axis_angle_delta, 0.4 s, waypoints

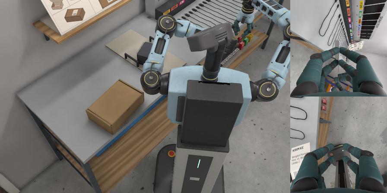R 543 -200 164, 0 0 -100, -37 -93 0, 20, tips 18 -18 131, 19 18 131, -19 18 131, -19 -18 131. L 506 -72 173, 89 12 -43, 43 6 90, 0, tips 19 8 130, 19 -5 130, -19 -6 130, -19 7 130. Base. Camera -718 130 1122, 62 11 -78, 13 -99 -3

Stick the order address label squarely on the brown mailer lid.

right position: 0.0 0.0 0.0; rotation: -1.00 -0.06 -0.01 0.1; gripper: 2.0; thumb: 0.0 0.0 0.1; index: 0.0 0.0 0.0; middle: 0.0 0.0 0.0; ring: 0.0 0.0 0.0
left position: 0.0 -0.1 0.1; thumb: 0.0 -0.4 -0.1; index: 0.0 0.4 -0.2; middle: 0.0 0.6 -0.3; ring: 0.0 -0.4 -0.2
base: -1.0 0.3 2.9
